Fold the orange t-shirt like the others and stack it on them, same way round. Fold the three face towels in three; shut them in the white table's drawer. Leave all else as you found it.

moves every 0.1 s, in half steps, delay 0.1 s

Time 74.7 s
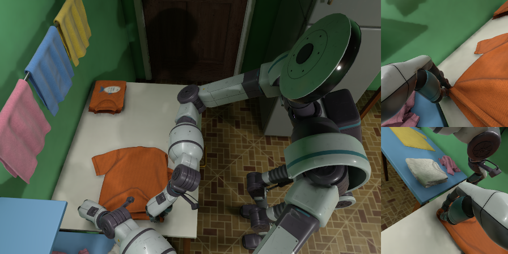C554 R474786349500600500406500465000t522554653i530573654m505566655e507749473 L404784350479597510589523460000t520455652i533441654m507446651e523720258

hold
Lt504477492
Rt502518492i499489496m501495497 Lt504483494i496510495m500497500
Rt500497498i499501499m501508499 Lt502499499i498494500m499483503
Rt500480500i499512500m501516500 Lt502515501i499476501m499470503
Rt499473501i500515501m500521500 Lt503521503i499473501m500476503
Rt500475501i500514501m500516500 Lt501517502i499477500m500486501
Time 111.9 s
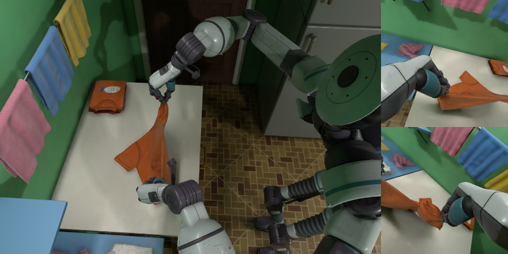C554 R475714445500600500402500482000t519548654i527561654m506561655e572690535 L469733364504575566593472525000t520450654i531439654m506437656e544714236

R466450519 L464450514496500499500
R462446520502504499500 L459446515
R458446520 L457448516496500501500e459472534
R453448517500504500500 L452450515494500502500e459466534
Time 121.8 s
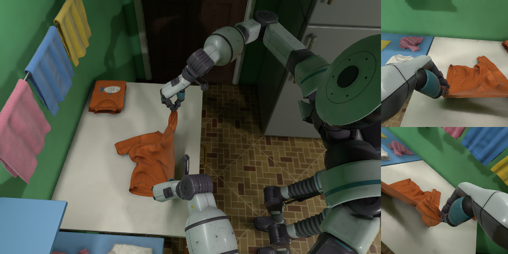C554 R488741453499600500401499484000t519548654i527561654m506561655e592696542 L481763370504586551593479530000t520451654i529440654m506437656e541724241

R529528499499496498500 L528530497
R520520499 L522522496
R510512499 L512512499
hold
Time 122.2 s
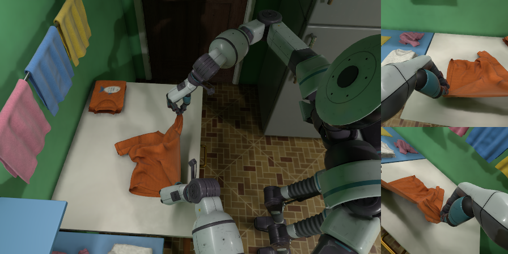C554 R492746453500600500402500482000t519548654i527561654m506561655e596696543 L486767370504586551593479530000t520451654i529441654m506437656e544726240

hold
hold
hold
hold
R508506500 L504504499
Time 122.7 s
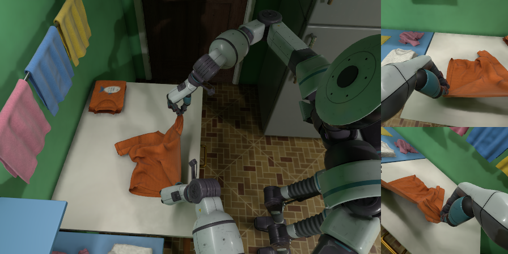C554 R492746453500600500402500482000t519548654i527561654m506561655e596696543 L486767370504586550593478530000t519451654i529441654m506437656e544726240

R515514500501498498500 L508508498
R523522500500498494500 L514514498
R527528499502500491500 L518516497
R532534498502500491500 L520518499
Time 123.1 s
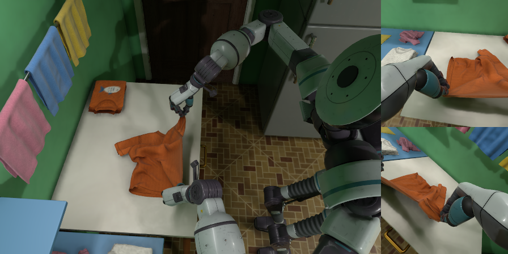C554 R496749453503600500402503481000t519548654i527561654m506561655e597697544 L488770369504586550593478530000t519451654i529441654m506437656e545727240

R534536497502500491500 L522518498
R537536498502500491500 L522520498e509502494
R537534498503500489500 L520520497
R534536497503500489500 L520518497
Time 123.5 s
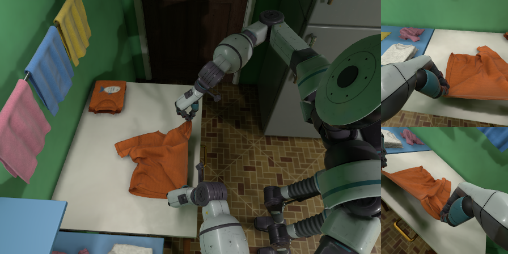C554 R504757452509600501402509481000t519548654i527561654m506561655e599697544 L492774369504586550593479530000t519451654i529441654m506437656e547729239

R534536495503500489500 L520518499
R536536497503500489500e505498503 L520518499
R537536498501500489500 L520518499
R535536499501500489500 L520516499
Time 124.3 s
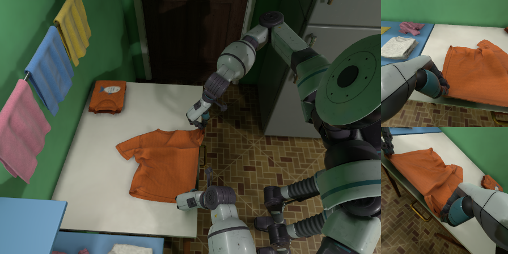C554 R520773451526596505405527481000t519548653i527561654m506561655e601700544 L501781368505586550593478529000t519451654i529441654m506437656e552732237

R536536497503500489500 L518514497502506499500
R536536495503500489500 L518514497501508498500
R534536495503500487500 L516514498501508498500
R532534498501500487500 L514514496501508498500t503482494i500508497
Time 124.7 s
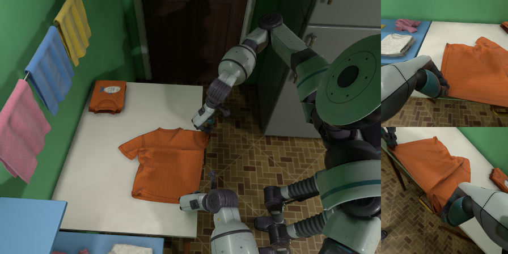C554 R528780450534594507408535482000t519548653i527561654m506561655e601702544 L505784368509586551594477523000t519451654i529441654m506437656e555732234

R531532498501500487500 L512512499502508499500t503484495i500507497
R524526498502500491500 L510508499502506499500t503482494i500508497
R518518497502500493500 L508506498501506498500t503484495i499507497
R510510497t506529488 Le501490496
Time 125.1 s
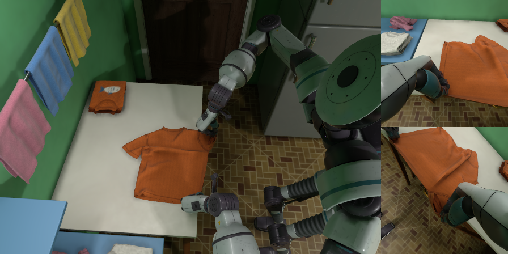C554 R533785449540591508410541482000t519548653i527561654m506561655e600703544 L507786368511585551595476519000t520451654i530441654m506437656e556732233

L502502499t503482494i499508497
Lt503484495i499507498
L500500500
hold
hold
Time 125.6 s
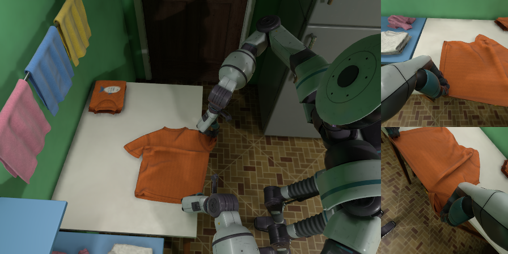C554 R534786449541591508411542483000t519548653i527561654m506561655e600704543 L507786368513585551595475518000t520451654i530440654m506437656e556731233

hold
R501498502
hold
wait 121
R501490498 L500498500
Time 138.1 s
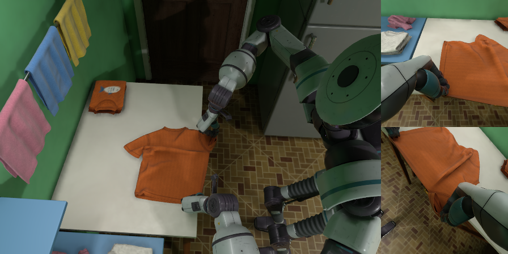C554 R534786449541591508411542483000t519548653i527561654m506561655e600704544 L507786368513585551595475518000t519451654i530440654m506437656e556731233

R501480498 L502496499
R499468496 L502492499
R498458494 L502488499
R495452491 L500486500
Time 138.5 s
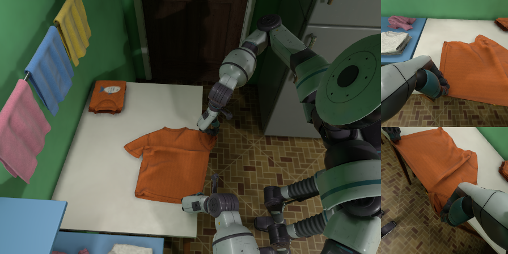C554 R534780449541591508411542483000t519548653i527561654m506561655e600702544 L508785368513585551595475518000t519451654i530440654m506437656e556731233

R495448491499500498500 L500484500
R494448491 L500484500
R492448492e482484496 L500482500
R487450489 L500482500
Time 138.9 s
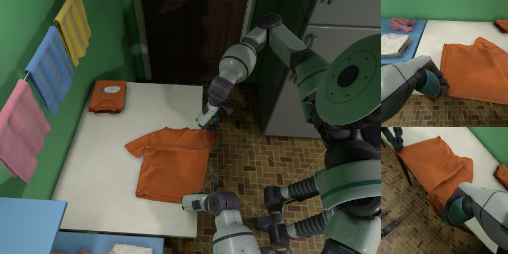C554 R533770447541591508411542483000t519548653i527561654m506561655e599701544 L508782368512585551595475518000t519451654i530440654m506437656e556730232

R478450489 L500480500
R473454491 L498480501
R467460492 L496482501
R461464494 L496484501e492486500
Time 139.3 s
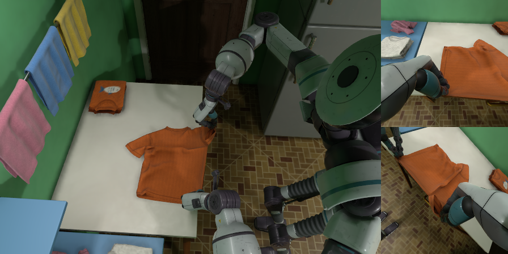C554 R527759445542591508411542483000t519548653i527561654m506561655e592699542 L507777368512585551595475518000t519451654i530440654m506437656e555728232

R458468497 L496484499
R454474500 L492484500501502498500
R452478500 L490486501503502495500
R449482501 L485490500503502495500
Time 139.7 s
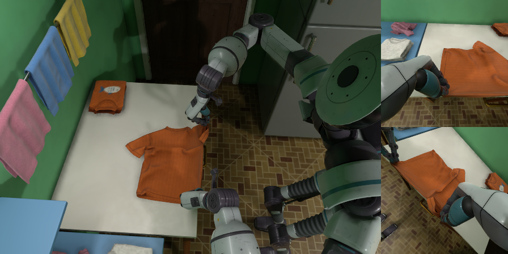C554 R518753444542591508411543483000t519548653i527561654m506561655e585699540 L506774368514584552595474517000t519451654i530440654m506437656e553726232

R449488501 L484494500503502495500
R447494502e468498488 L484496500
R447500504 L484498502
R447506504 L482502501
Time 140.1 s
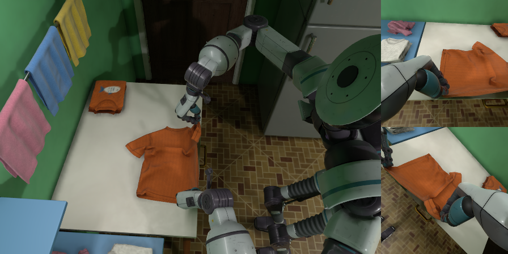C554 R507752445542590508411543483000t519548653i527561654m506561655e578699537 L503773368517583553594471516000t519451654i530440654m506437656e552725233

R449512503 L482502501
R449518503 L482504501
R452522505 L482506501
R453524504 L482508501
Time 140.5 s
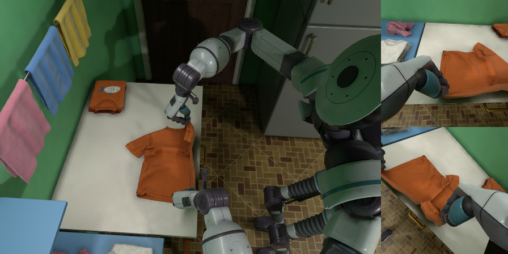C554 R497755445542590508411543483000t519548653i527561654m506561655e573701534 L499774368517583553594471516000t519451654i530440654m506437656e551725233

R453526504 L484508502
R455528504 L484508502502502499500
R457532503 L484510500501502498500
R460536505 L484512500501502496500e494494502
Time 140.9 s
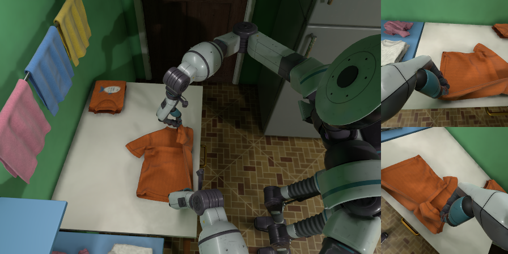C554 R487761446542590508411543483000t519548653i527561654m506561655e567705530 L495776369518583553594470515000t519451654i530440654m506437656e551726234

R464538503 L486512502501502496500
R468538504 L486512502501502496500
R473536501 L490514501503502495500
R480530501 L491510498503502495500
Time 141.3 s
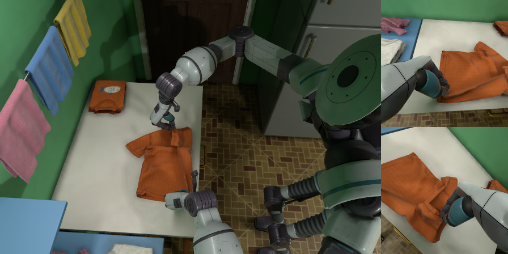C554 R480769447542590508411543483000t519548653i527561654m506561655e563708527 L493779369522582553593467513000t519451654i530440654m506437656e549726235

R486522502 L496506499
R492512500 L498504499
L500502500
R500500500
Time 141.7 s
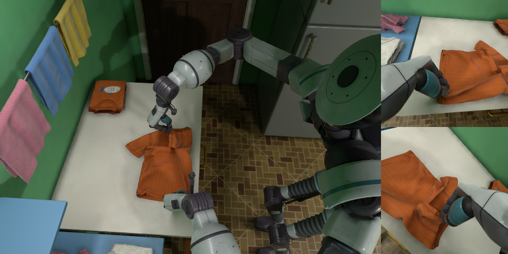C554 R478773447542590508411543483000t519548653i527561654m506561655e562709526 L492780369523581554593465512000t519451654i530440654m506437656e549726235

hold
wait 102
L498500501
R498506501 L494504500
R496514499 L487508499
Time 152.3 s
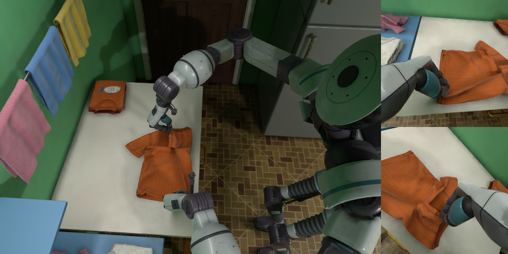C554 R478773447542591508411543483000t519548653i527561654m506561655e562709526 L492780369523581554593466512000t519451654i530440654m506437656e549726236

R494526500e498500499 L479512499
R492534500e497504497 L471516499
R490536501 L469518500
R489536499 L471518501
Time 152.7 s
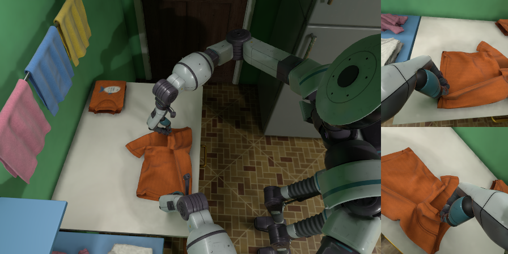C554 R476779447542590508411543483000t519548653i527561654m506561655e561711525 L486783369523581554593465512000t519451654i530440654m506437656e548727237

R492528500 L475514500
R496520501 L481510499500500500500
R498510501
hold
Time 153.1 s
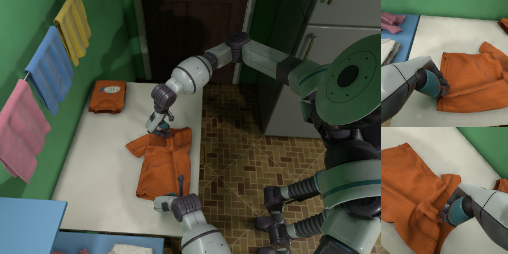C554 R475784447542590508411543483000t519548653i527561654m506561655e561712524 L482785369524581554593465512000t519451654i530440654m506437656e547728239

hold
hold
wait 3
Rt506528489i501482492 Lm500507496
Rt504516494i502491496m500499497 Lt503493497i500495501m500499497
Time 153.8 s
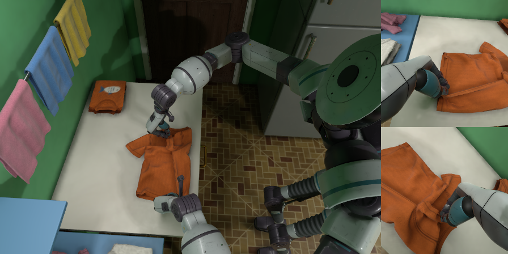C554 R475784447542590508411543483000t519548653i527561654m506561655e561713524 L482785369523581554593465512000t519451654i530440654m506437656e547728239

Rt503497498i501510500m500510498 Lt502507499i500485501m500490498
Rt502485500i499522501m500517499 Lt503515500i500479501m501483499
Rt502480502i500521501 Lt502518500i500483500m501486499
Rt500485501i500515500m500514501 Li500488499m500488500
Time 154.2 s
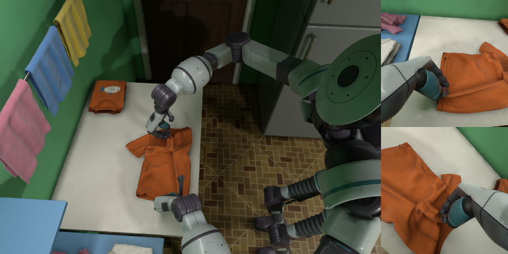C554 R475784447542590508411543483003t521546652i530569654m506571653e561713524 L482785369523581554593465512008t521456653i530429655m505427654e547728239

Rt500494500i500506500m500507500 Lt500505500m500495501
Rm500504500 Lm500497501
hold
hold
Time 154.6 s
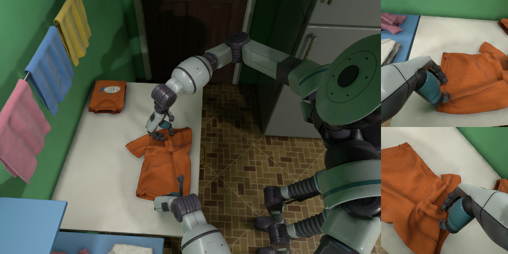C554 R475784447542590508411543483032t522532653i530584655m506584654e561713524 L482785369523581554593465512031t522468653i530417654m505416654e547728239

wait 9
Lm500499500
hold
hold
Lm499499500
hold
hold
L501500502
Lm500499501
hold
Lm501499501
hold
R500496500 L498496499
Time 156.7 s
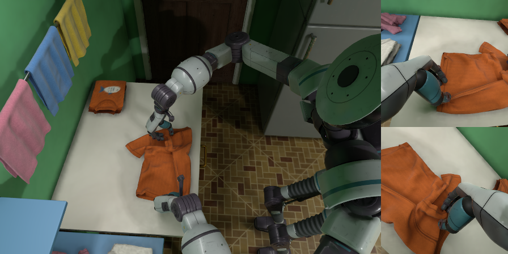C554 R475784447542590508411543483032t522532653i530584655m506584654e561713524 L483785369523581554593465512031t522468653i530417654m506416655e547728239

R500488500 L495490497
R500476500 L491478496m500500499
R500464500 L488468495m500501499
R499458498 L486462493e491476496
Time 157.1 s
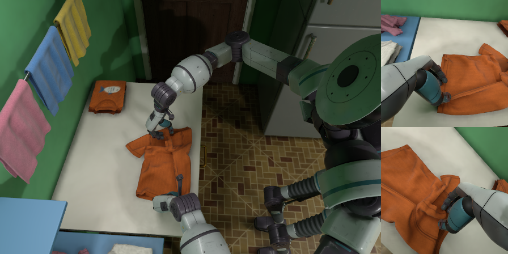C554 R475780447542591508411543483032t522532653i530584655m506584654e561712524 L481782369523581554593465512031t522468653i530417654m506416655e546727239

R498456501 L486460493
R498456501 L486460493
R498458501 L486460493
R500464500 L488466495
